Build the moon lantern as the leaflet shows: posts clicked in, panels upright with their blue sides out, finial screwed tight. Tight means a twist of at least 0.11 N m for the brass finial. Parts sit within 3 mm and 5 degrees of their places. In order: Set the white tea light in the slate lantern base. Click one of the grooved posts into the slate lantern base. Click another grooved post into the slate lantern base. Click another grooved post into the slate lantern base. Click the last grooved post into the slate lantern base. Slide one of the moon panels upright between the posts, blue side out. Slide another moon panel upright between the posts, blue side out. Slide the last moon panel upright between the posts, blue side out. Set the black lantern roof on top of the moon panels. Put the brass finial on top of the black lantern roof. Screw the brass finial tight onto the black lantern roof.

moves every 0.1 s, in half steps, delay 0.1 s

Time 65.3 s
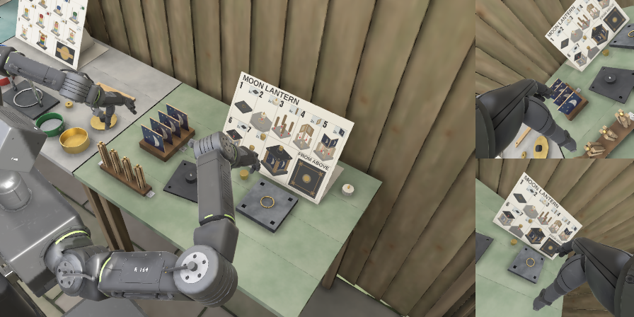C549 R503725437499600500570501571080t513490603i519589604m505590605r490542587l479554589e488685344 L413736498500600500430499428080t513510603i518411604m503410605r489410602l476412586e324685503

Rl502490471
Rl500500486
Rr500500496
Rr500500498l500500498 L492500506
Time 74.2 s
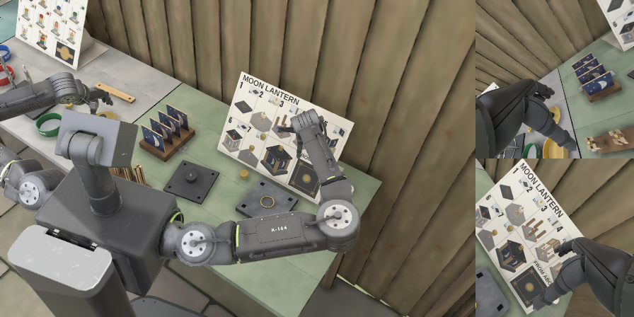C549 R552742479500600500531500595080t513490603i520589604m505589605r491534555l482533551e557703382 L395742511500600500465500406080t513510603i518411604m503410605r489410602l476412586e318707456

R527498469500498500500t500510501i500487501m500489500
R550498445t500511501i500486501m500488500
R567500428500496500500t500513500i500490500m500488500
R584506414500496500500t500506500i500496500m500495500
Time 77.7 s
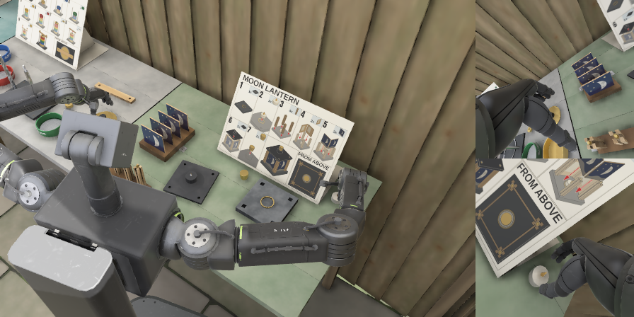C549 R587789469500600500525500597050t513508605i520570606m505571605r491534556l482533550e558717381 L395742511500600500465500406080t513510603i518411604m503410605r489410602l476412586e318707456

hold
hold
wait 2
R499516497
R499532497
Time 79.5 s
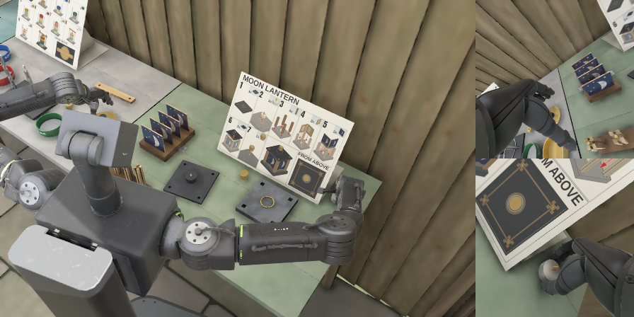C549 R587797469500600500525500597035t513515605i520562606m505562606r491534556l482533550e558720384 L395742511500600500465500406080t513510603i518411604m503410605r489410602l476412586e318707456

Rt500499500i500498500m500494500
Rt500502499i500498499m500499499
Rt500508499i500496499m500498499r500500499l500500499
Rt501514498i499495499m500497498r500500497l501500498
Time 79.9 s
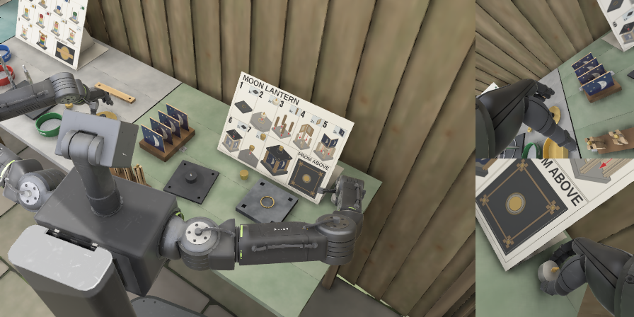C549 R587797469500600500525500597033t513514604i520560605m505560605r491534555l482533550e558719384 L395742511500600500465500406080t513510603i518411604m503410605r489410602l476412586e318707456

Rt501514498i499494499m500495499
Ri499492498m500494498l501500498
Rr500500498l501500498
R499494497r500500498
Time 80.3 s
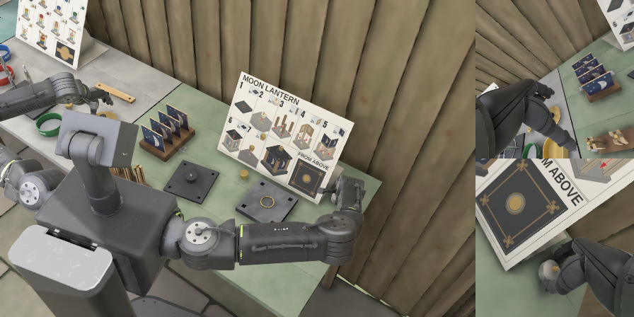C549 R587797469500600500525500597032t513515605i520560605m505560605r492534553l483533548e558720384 L395742511500600500465500406080t513510603i518411604m503410605r489410602l476412586e318707456

R497480497i499493499r500500498l500500498
R494464492
R482446473r500500498l500500498
R468434451498502499500
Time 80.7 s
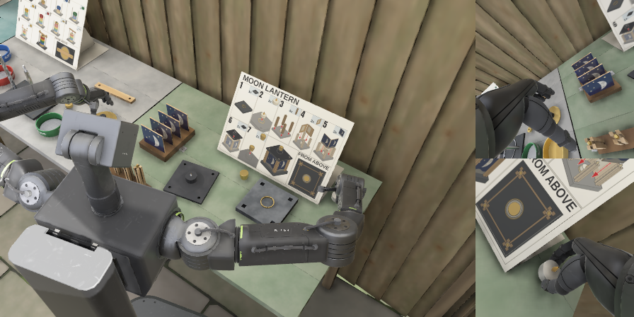C549 R586792467500600500525500597032t513515605i520560605m505560605r492533550l482533545e558718380 L395742511500600500465500406080t513510603i518411604m503410605r489410602l476412586e318707456

R453426433496502501500
R438424426495504503500r500501498l500501499
R417434432492504504500
R398448444490506503500
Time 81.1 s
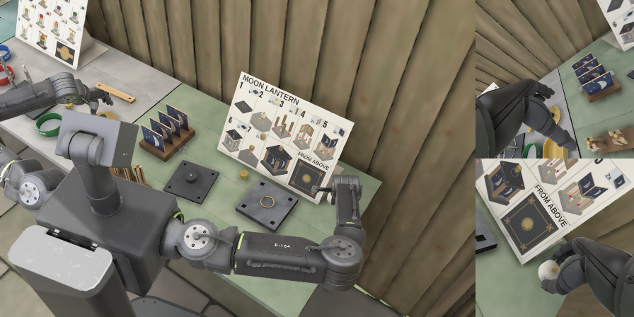C549 R576780456500600498527502596032t513515605i520560605m505560605r492534548l482533544e557718363 L395742510500600500465500406080t513510603i518411604m503410605r489410602l476412586e318707456

R383468458488506504500
R374482472488506504500
R370496484488506504500
R370506496490506505500
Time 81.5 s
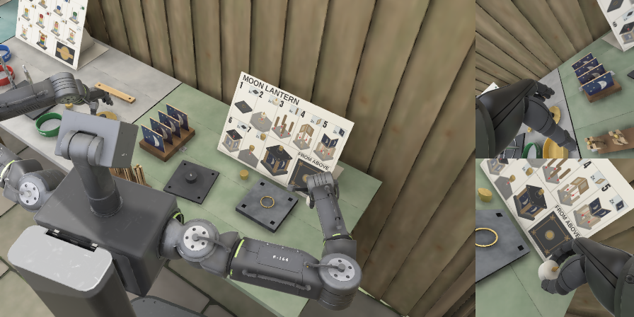C549 R556776450498600491530509595032t513515605i520560605m505560605r492534548l482534544e556719358 L395742511500600500465500406080t513510603i518411604m503410605r489410602l476412586e318707456

R375520515490506505500
R381532534490504505500e517476594 Le500500500
R399540550492504504500e515476617
R418544557495502503500e508476621
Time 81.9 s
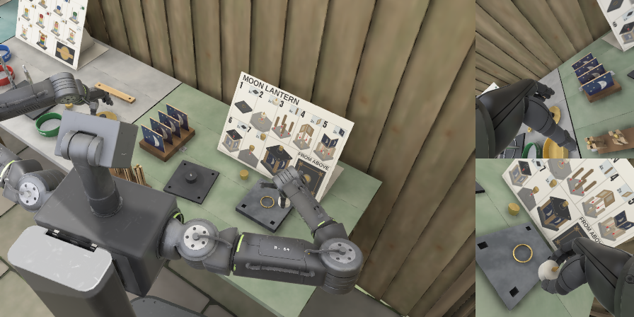C549 R534781456495599485533515593032t513515605i520560605m505560605r492534548l482534544e558716371 L395742511500600500465500406080t513510603i518411604m503410605r489410602l476412586e318707456

R443546544497502503500
R465544528
R484530511
R492514504500500500500
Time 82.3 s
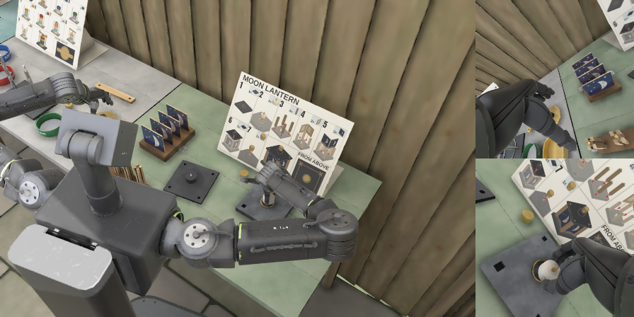C549 R528788461494599484534517593032t513515605i520560605m505560605r492534548l482534544e558715384 L395742511500600500465500406080t513510603i518411604m503410605r489410602l476412586e318707456

hold
hold
hold
hold
hold
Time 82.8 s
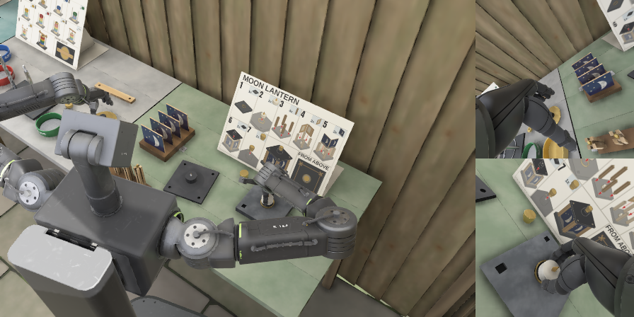C549 R528788462494599484534517593032t513515605i520560605m505560605r492534548l482534544e558715385 L395742511500600500465500406080t513510603i518411604m503410605r489410602l476412586e318707456

R501502498499500502500
R502506501499500504500
R502508501
R502508501
R501506503
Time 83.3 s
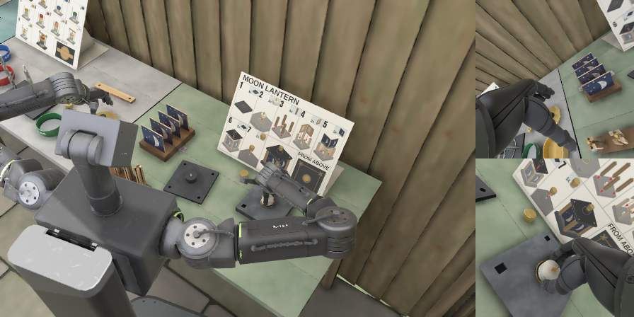C549 R528790462492598483533518592032t513515605i520560605m505560605r492534548l482534544e558715385 L395742511500600500465500406080t513510603i518411604m503410605r489410602l476412586e318707456

R501504503
R501502503503500499500
R499502502508500496500
R499502497515500494500
